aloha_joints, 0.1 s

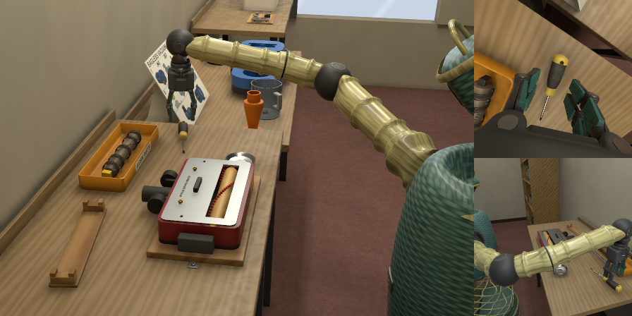R joints 115 63 75 67 98 101 82, 791 -676 30, 0 1 -100, -98 -20 -1, 56. Torso joints 403. Camera 432 1051 744, 9 -89 -44, -99 -11 2
[2.000, 1.096, 1.310, 1.167, 1.711, 1.756, 1.428, 0.50, 0.403]

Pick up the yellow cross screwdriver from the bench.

[2.000, 1.097, 1.310, 1.167, 1.710, 1.755, 1.425, 0.50, 0.403]
